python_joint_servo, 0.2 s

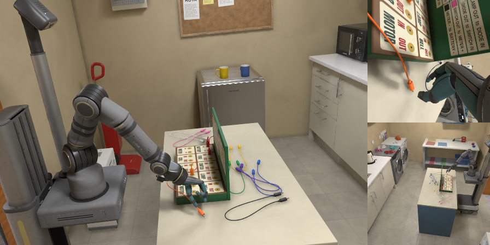R joints 51 27 37 131 -5 -13 -56, 475 -84 58, 21 -35 -91, 87 50 0, 17, tips 13 19 104, 13 60 105, 5 36 62. Torso joints 542. Base. Camera 420 -1040 756, 2 93 -37, 99 -6 -9
arm.servo_j([0.898, 0.468, 0.648, 2.282, -0.086, -0.229, -0.981])
arm.gripper.move(0.017)
arm.move_thumb(0.013, 0.019, 0.104)
arm.move_index(0.013, 0.060, 0.105)
arm.move_middle(0.005, 0.036, 0.062)
torso.move(0.542)
base.move(0.000, 0.000, 0.000)

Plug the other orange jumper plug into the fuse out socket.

arm.servo_j([0.773, 0.590, 0.524, 2.290, -0.038, -0.414, -1.103])
